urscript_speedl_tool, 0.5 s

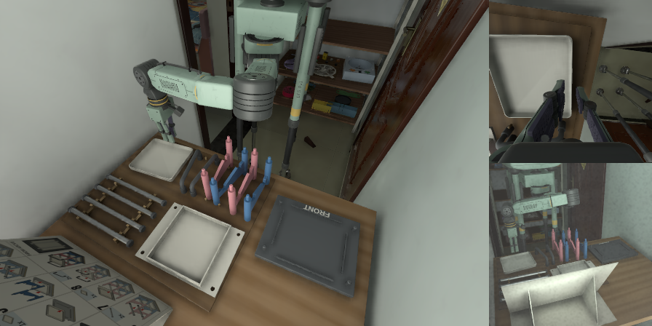R -285 570 647, 1 100 0, 34 0 94, 20. Base. Camera 643, 0 75 66, 100 0 0

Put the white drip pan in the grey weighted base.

speedl(in_tool([0.001, 0.001, 0.016, 0.01, 0.00, 0.00]), a=5)
rq_move(212)
set_base([0.000, 0.000, 0.000])
